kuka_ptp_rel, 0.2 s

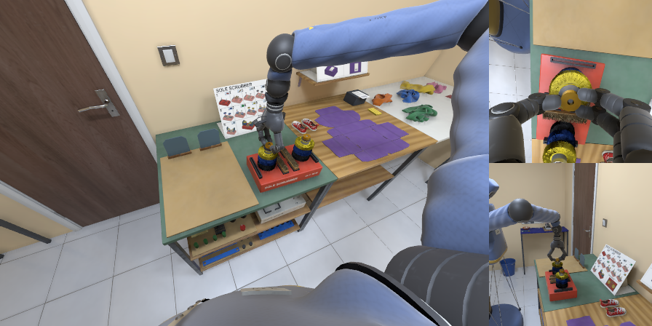R joints 115 45 -114 121 -77 12 151, 657 -243 958, 0 0 -100, 98 21 0, 23, tips 0 -25 158, 15 20 160, -15 19 160. Torso joints 636. Head -12 47. Camera 134 -23 1451, 67 -14 -73, -21 -98 0

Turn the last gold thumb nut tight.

PTP_REL {A1 2.42, A2 -0.80, A3 -3.35, A4 0.07, A5 2.55, A6 0.91, A7 8.61}
GRIP(7.9)
